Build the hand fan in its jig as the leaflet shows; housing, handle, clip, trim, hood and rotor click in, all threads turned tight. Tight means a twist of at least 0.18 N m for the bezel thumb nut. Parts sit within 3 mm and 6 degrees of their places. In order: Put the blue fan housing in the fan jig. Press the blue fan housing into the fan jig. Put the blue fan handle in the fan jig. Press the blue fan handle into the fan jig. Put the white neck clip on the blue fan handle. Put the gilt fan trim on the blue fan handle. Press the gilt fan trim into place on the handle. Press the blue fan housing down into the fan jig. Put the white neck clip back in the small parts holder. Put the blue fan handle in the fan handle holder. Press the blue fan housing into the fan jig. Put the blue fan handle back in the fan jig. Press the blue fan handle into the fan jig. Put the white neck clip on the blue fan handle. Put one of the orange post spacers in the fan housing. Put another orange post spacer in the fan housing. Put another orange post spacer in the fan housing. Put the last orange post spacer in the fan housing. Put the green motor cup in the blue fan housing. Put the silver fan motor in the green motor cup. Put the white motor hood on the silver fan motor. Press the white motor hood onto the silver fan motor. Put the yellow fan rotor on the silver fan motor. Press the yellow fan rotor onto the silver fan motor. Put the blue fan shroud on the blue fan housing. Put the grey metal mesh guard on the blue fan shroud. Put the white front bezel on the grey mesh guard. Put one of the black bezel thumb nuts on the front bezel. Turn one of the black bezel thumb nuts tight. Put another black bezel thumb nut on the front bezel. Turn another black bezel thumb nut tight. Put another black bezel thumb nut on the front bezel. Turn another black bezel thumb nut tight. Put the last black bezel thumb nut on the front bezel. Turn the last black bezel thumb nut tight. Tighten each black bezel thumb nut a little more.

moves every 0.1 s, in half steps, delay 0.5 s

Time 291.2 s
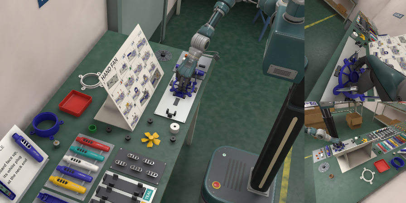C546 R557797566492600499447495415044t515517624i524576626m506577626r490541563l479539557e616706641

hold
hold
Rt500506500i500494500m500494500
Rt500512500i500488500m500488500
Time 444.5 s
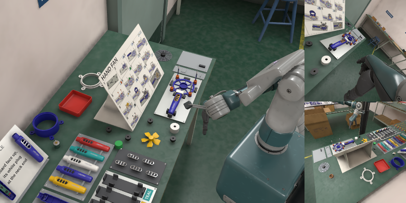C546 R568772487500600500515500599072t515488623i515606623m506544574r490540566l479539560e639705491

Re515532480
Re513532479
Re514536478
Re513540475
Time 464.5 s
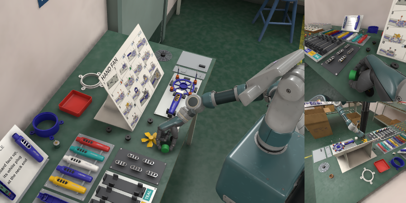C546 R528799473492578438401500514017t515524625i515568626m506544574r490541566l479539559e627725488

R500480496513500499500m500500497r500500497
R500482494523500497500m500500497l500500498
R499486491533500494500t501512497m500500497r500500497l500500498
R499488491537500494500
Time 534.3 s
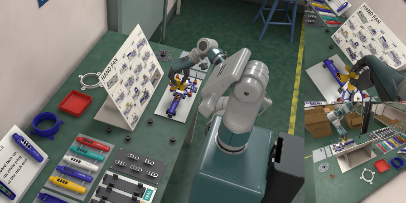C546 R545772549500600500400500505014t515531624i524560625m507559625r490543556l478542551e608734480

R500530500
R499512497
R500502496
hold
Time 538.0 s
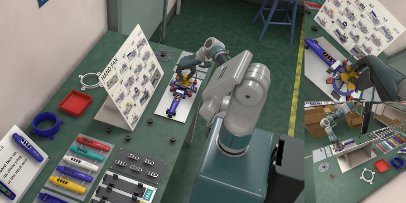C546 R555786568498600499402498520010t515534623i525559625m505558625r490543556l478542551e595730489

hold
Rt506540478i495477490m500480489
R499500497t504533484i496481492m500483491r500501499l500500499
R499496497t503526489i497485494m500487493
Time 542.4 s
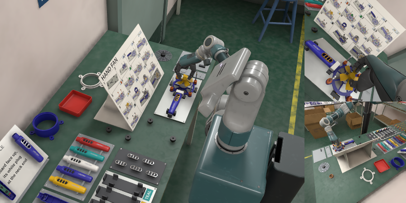C546 R555783568499600498402500520029t515525625i524569626m506568625r490540566l479539560e598730488

Rt500506500i500493500m500495500
hold
Rt500506500i500492499m500495500
Rt500505500i500492499m500495500
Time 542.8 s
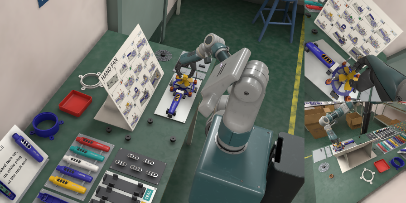C546 R555781568499600498402500520029t515525625i524569626m506568625r490540566l479539560e598730488

Rt500505500m500495500
Rt500505500i500495500m500495500
Rt500505500i500495500m500494500
Rt500505500i500495500m500494500
Rt500506500i500496500m500494500
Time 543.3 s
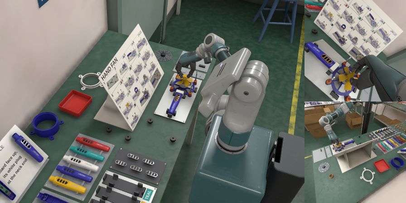C546 R555781568499600498402500520016t515531625i524561626m506563625r490540566l479539560e598730488

Rt500502499i499499499m500499499
R502498496503500499500t501515494i498492497m500493496r500500498l500500499
R503500493t504530485i496485493m499486492r500500497l500500497
R504502491504500500500t505535481i495482492m498483491l501500497
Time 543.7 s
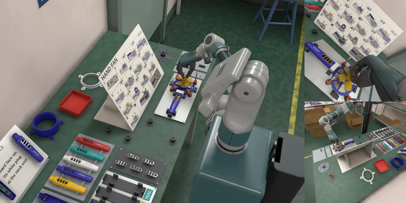C546 R555781568499600498402500520003t515537625i524554626m506556626r490540566l479539560e598730488

R503502493t503525488i495488495m499489494r500500497l501501497
R502502494503500499500t501510495i496495498m500495498r500500497l501501497
Rt499501499i499497499m499499500r500500497
Rt498493501i500500501m499503502r500500497l500500498
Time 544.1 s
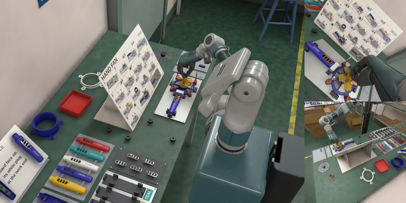C546 R555781568500600499402500520000t515543623i524550625m506551624r490540566l479539559e599730488

Rm500503502r500500497l500500498
Rt498494501i500501501r499501498l500501498
Rt498495501i501501500l500501500
Rm500504502r499502501
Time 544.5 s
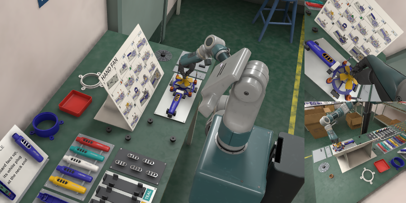C546 R556782568500600501402500520000t516551621i524549625m505548623r490540562l479540555e600731487

R502498496498500499500r500501501l500500502
R501498498496500500500t497495501i501502501
R499500497495500502500t498495501m499504503r500500501
R499500497495500502500
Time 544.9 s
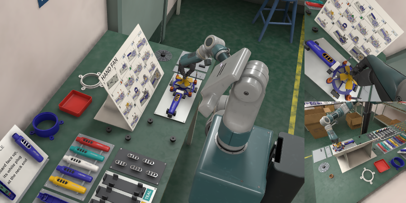C546 R556782568500600501402500520000t515548621i525549625m505548623r490540559l479540553e600731487

R499502497493500501500m499504502
R500502500
R501508498496500500500t498497500
R502514496
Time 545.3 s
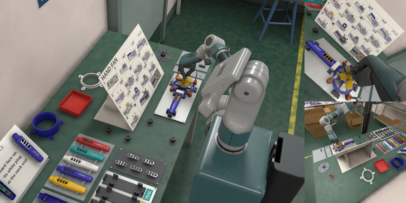C546 R556782568500600498402500520000t516548620i526551626m505548623r490541560l478541554e599731487

R502520494i499499500
R505526493
R507530494i499498500
R508534492t500507498i498495498m500501502
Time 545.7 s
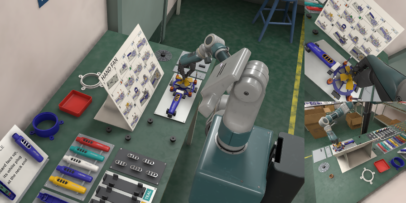C546 R555783568499600495402500520000t515545621i527552626m504549624r490541560l478541555e597729489

R508536492t502524489i495486494m500493497
Rt506539476i492479488m499485491r500500499l500500499
R507536494t506538474m499485491r500501497l500500498
Rt506530478m499490493l500501498
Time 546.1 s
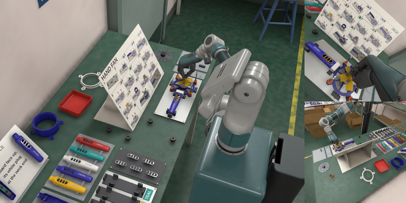C546 R555783568498600495402499520000t515544620i526551626m504547622r490541560l478541555e595729490

Rt505524482i494483490r500501497l500501498
Ri494482490m499493496r500501498l500501498
hold
R508528501t506524482i494481489m499492496
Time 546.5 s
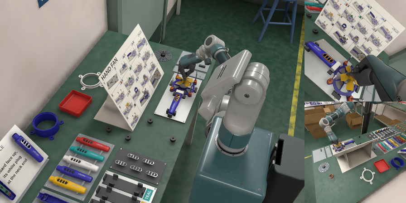C546 R555784568498600494402499520000t515559615i524545624m505540618r490541560l478541554e595729490

R508534501
R508536501t505523482m499493497
Rt504518487i496485490m499496499r500501498l500501498
Rt502512493i497489492m499500501
Rt500505498i499493494m498504503r499501498
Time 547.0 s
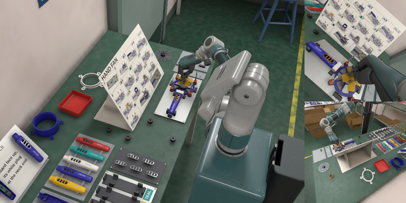C546 R555785567498600494402499519000t516561615i523546623m505539616r490543556l478542551e594729490

Rt499497504i501496497m499508506r499501498l500501498
R510532502t497489508i502501499m499512508
Rt497481509i502505501m497516511l500500499
R509524499t499498500i498496498m498508507r500499502l501498503
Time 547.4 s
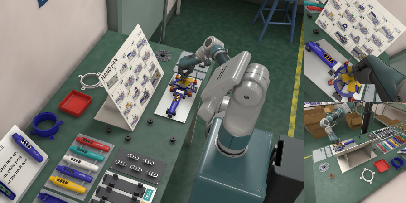C546 R555785567498600494402499519000t515561616i523546623m505539615r490543556l478542551e594730490

R504516500t502514487i495487495m498500503r500499503
R503508499t504521480i493483492m498495500
R502504501t504519482i494481490
R502504505t504519484i495479489m500497500
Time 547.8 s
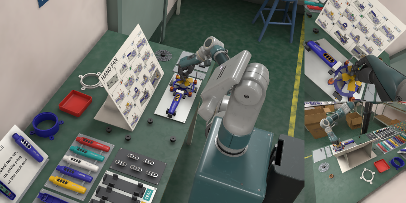C546 R555786567498600494402499520000t516563617i525546621m506538612r490544553l477544548e594730490

Rm500497500
Ri495481490
R503504503m499496499r500501499
Rt506520483i494480490m500496499
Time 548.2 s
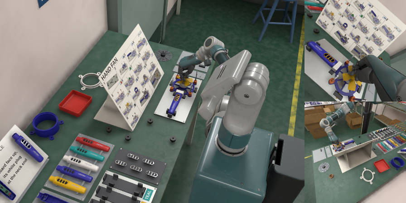C546 R555786567499600494402500519000t516565615i522548622m504537613r490543556l478542551e595730490

R503498503t504514489i496484491m499499500r500501498l500501498
R503486503t502508495i497487493m499503502r500501498
R503478503t501502500i499491494m499506503r500501498
R501472503t498495505i501494496m499510505r500501498l500501498
R500476500t497487508i501499497m499513506r500501498
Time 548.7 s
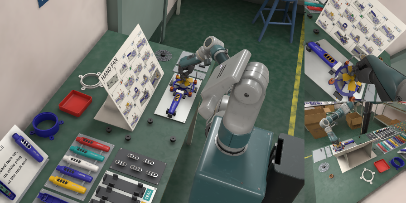C546 R555785567499600493402500520000t516565614i523547623m505536615r490543556l478542551e595730490

Rt497480510i502506501m498512506l500501500
Rr500499502l501499503
Rm500505503r500499504l502498504
Rr500498505l502498504
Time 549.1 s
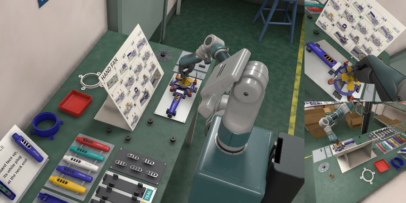C546 R556783568499600493402500520000t516564615i525545622m505537616r490544554l477543549e596729490

Rr500499504l501498504
Rt496488504i501500500l500500501
Rt496483505i502504501m500509503r500500502l501499502
Rt496476505i503514502m499516503r500499504l501498503
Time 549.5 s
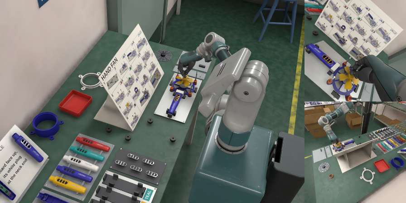C546 R555781568499600494402500520000t515556621i525548621m504547620r490543554l478543550e597729490

Rt495469505i502521502m499522503r500500504l501498504
Rt496473503i502518501m499519502l500498503
Rt499487500i499509501m501509501r500500502l500500502
R502498496t501496499m501502501
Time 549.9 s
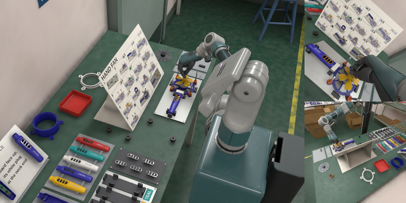C546 R555781568499600494402500520000t516556622i526548621m504547621r490542559l478541553e597729490

Ri498500501m502500501l500500501
Rt502500499i498500500r500499501l500500501
Ri498500500m501499500
Ri498500500r500499501l500501501
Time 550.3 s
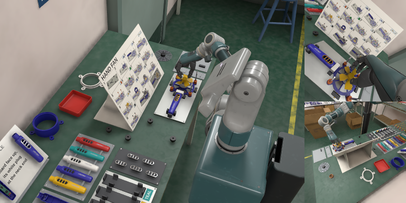C546 R555781568499600494402500520027t511527627i528568623m503569623r490542563l479538557e597729489

Ri499500501
Rr500500501
Rt501500500i500499501m501500501
Rt502501499i499499501
hold
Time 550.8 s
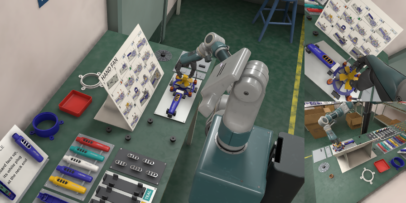C546 R556781568499600494402500520029t513525625i525569624m505569624r490541565l479538559e597729490

Rm500499500
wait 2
R500502496503506499500e508500497
R500504496507512499500
R500504494507514499500
R500504494507514499500
R500506496507512499500
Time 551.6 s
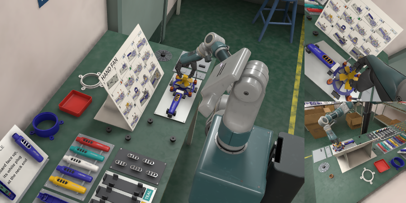C546 R556781568499600494402500520028t515526624i524568626m506568625r490540566l479539560e597729490

R499510497506508500500
R499514497503504499500
R499516497
hold
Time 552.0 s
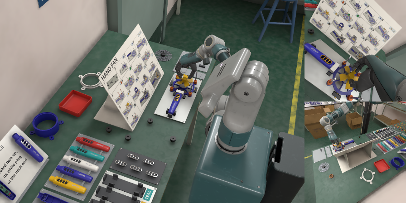C546 R555782568500600497404501527028t515526624i524568626m506568625r490540566l479539560e600730487

R502502496
hold
hold
hold
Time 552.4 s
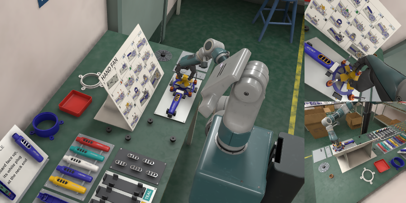C546 R555785568501600500405500532028t515526624i524568626m506568625r490540566l479539560e602733484

Rt500504500i500494499m500495500
Ri500494500
Rt500504500i500494500m500495500
Rt500504500i500495500m500495500
Rm500495500
Rt500499500i500499500m500495500
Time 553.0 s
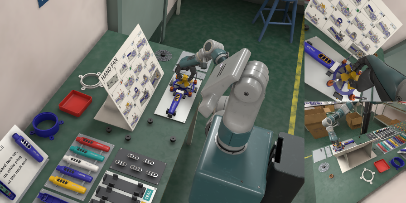C546 R555786568501600500405500532028t515526624i524568626m506568625r490540566l479539560e602733484

Rt500504499i499497499m500499499
Rt500509497i499495498m500498498r500500497l500500498
Rt500507499i499497499m500500499l501500497
Rt500505499m500499499r500500497
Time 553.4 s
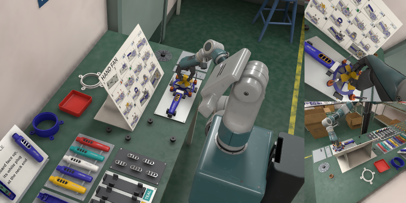C546 R555786568501600500405501532018t515530624i524562626m506562625r490540566l479539560e602733484

Rr500500497l501500498
Rt501505499m500498499l500500498
hold
R499496497i500496499r499501498l500501498
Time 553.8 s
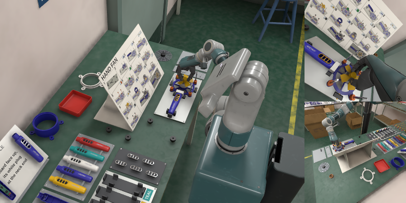C546 R555786568501600500405501532015t515530624i524561625m506561625r490540565l479539559e602733484

R499492497
R501490498
Rt501506498i499496499m500497499r500501499
Rt501507498i499495499l500500499
R500494496m500497499r500501498
Ri499494498l500501499
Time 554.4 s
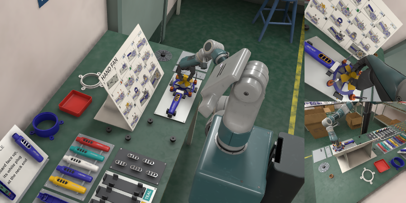C546 R555786568501600500405501532016t515530624i524561626m506561625r490541561l479540555e602733484

Rm500497499
hold
hold
Rt500504499i499498499m500499499
Rt500501500i500501500m500501500
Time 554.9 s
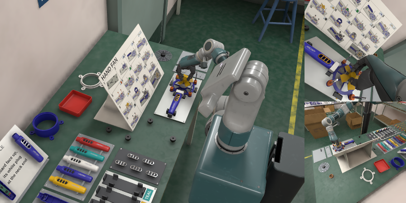C546 R555785568501600500405501532015t516531624i524561626m506561625r490542558l478540553e602733484

Rt500499500
Rt500498500i500501500m500502500
Rt500498500i500502500m500502500
Rt500497500i500503500m500503500
Rt500496500i500507500m500505500r500500502l500499502
Rt500497500i500505500r500500504l500499504
Rm500503500l500500503
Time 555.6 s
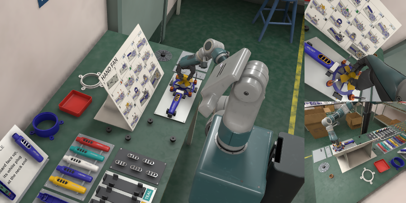C546 R555784568501600500405500532017t515530624i524562626m506562625r490542558l478541553e602733484

Rr500500503l501499504
hold
Rr500500502l501499503
Rr500500502
hold
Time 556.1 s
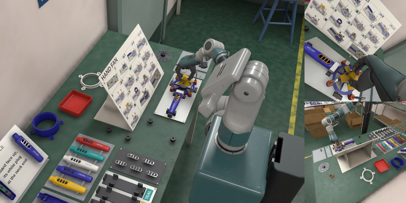C546 R555784568501600500405501532027t515526624i524568626m506567625r490542560l478540555e602733484

Rr500499501
R500484496
R496458494502498501500r500499501
R485430489502492501500r500499501
R473412482500486500500
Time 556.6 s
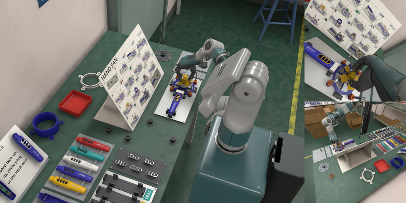C546 R555784568501600500405501532028t515525624i524568626m506568625r490542564l479539559e602733484

R461406473500480500500
R450408468500474500500
R446412464500470500500
R444412463498470499500e485456531
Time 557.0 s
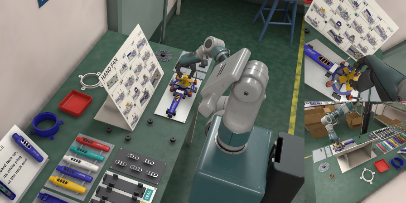C546 R555779567500600501405500531028t515525624i524568626m506568625r490541565l479539560e603732484

R444414463498470499500e482452532
R444414463499470502500e481450531
R444414463499470502500
R446412462500470500500
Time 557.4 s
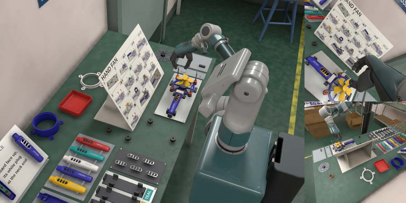C546 R546761562501600501401500516028t515525624i524568626m506568625r490540566l479539560e604727487

R446414462500470500500
R446416464499470502500
R453426467499474502500
R465440475499482502500
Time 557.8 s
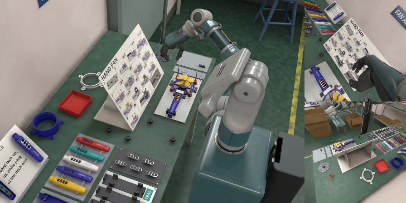C546 R534743555500600501400500494028t515525624i524568626m506568625r490540566l479539560e601718493

R477458482500488500500
R486472487500490500500
R491484490
hold
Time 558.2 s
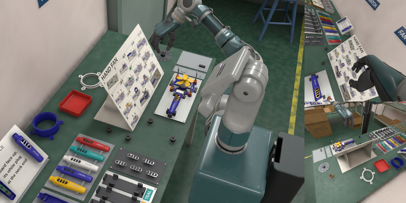C546 R522726548501600501404501473028t515525624i524568626m506568625r490540566l479539560e596705499

hold
hold
hold
hold
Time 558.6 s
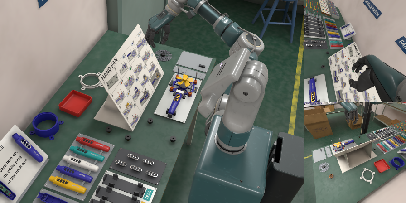C546 R517718546501600501407501464028t515525624i524568626m506568625r490540566l479539560e594691501

R504500495
hold
hold
R502498494
hold
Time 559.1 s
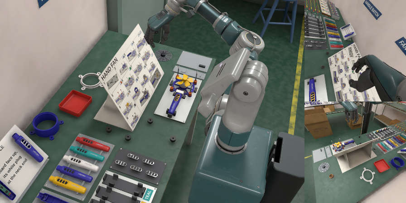C546 R517718545500600501407501464028t515525624i524568626m506568625r490540566l479539560e594689501

hold
B505503505
B514507514
B526513524
B536519533
B544524540
